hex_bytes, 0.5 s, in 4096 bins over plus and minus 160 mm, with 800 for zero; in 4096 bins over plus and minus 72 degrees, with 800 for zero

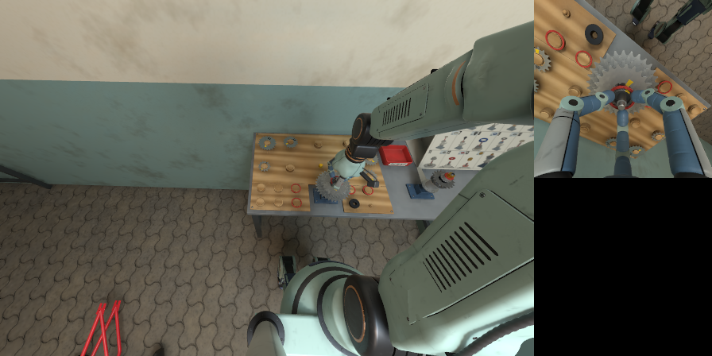R 250 565 289, 1 100 0, -100 1 -6, 27, tips 0 -22 146, 19 11 146, -19 10 146. Base. Camera 1507, 0 89 46, 100 0 0

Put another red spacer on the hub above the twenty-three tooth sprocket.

7F380A81B800800800E928007E08088208158117DF817811800800800
